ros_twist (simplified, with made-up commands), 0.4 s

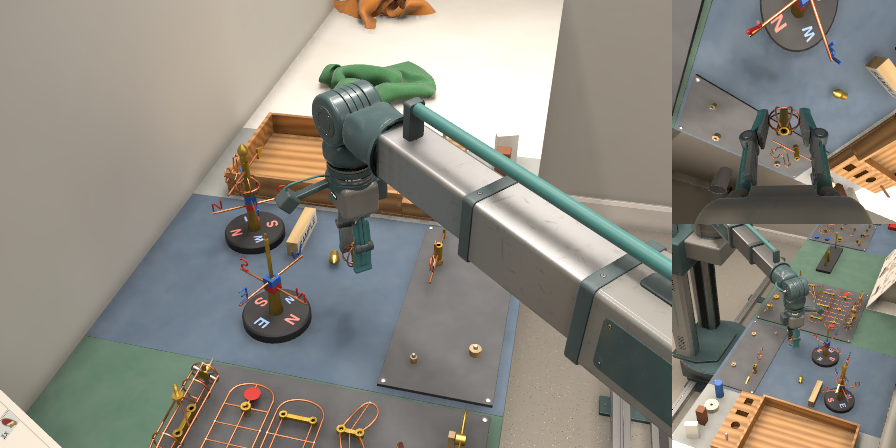R 614 -463 98, 0 0 -100, 63 -77 0, 39. Base. Camera 365 333 784, 26 -75 -61, -96 -29 -5

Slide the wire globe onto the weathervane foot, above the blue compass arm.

twist: {linear: {x: 0.172, y: 0.092, z: 0.166}, angular: {x: -0.01, y: 0.00, z: -0.03}}
gripper: {position: 0.034}
cmd_vel: {linear: {x: 0.000, y: 0.000}, angular: {z: 0.000}}
